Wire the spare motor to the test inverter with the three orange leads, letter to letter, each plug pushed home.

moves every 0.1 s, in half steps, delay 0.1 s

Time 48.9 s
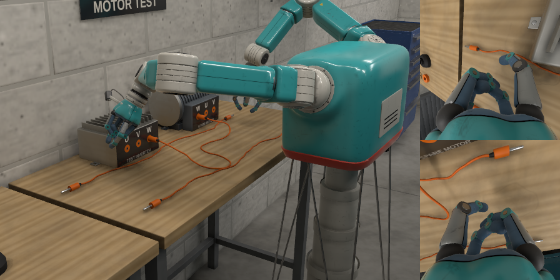C519 R532635713485598515598516492030t500486621i488500596m500530623r517500576e590538733 L427624588450581471461509592046t500530624i488500597m500470623r517500576e481564538

R478504548482532498500e505528520 L452520461496470501500
R476506548482532498500e502532519 L451522463497470503500
R474508547481532495500 L453524464497470503500
R471508542482532498500 L453526464498470501500
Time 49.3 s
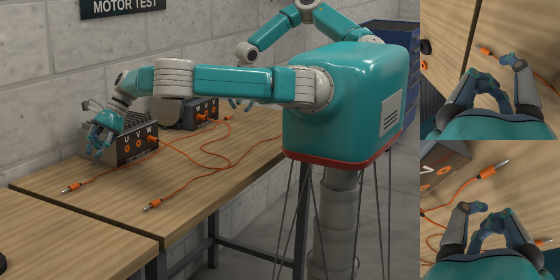C519 R527637722490599505595511470030t500486621i488500596m500530623r517500576e591543736 L418628581456580459443510582046t500530624i488500597m500470623r517500576e479567542

R472508540482532498500 L455528466496468501500
R470508538482532498500 L458532471496470501500
R471510534484528496500 L465532475498474501500
R478508523488522497500 L476526482500480502500
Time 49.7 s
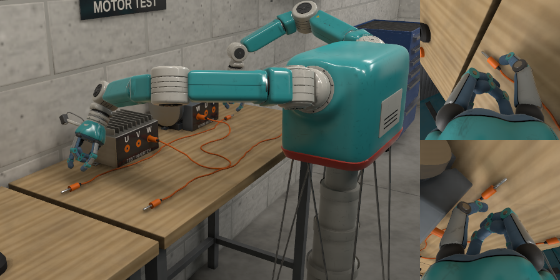C519 R521639730493600494585503447030t500486621i488500596m500530623r517500576e590552739 L408636574467579448426512566046t500530624i488500597m500470623r517500576e477574551

R487504511494514501500 L488518489500488502500
R495500503498506501500
L502498499
hold
